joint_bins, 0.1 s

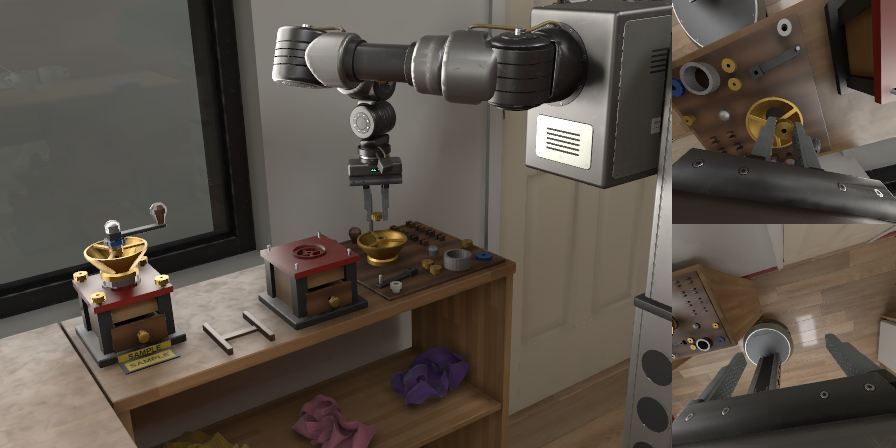R joints 130 40 -114 119 -78 28 165, 454 -283 368, 0 0 -100, 0 -100 0, 110. L joints 94 35 -111 108 -70 -3 130, 487 249 132, 1 -1 -100, 53 85 -1, 24. Torso joints 797. Base. Camera -781 1090 674, 81 -47 -35, -52 -85 -5

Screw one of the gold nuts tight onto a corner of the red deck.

128 128 128 128 128 128 128 255 130 138 130 126 124 131 140 1 128 128 128 128
